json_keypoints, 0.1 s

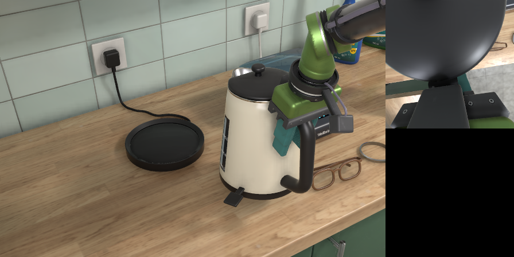R 223 -325 168, 17 -17 -97, -71 -71 0, 28. Camera 191 297 615, 25 -79 -56, -96 -28 -4
{"arm": {"points": [202.5, -303.9, 284.8, 240.4, -307.6, 168.4, 206.2, -341.8, 168.4]}}

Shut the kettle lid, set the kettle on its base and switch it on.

{"arm": {"points": [204.4, -303.2, 288.2, 235.8, -320.6, 173.3, 221.7, -334.7, 173.3]}}
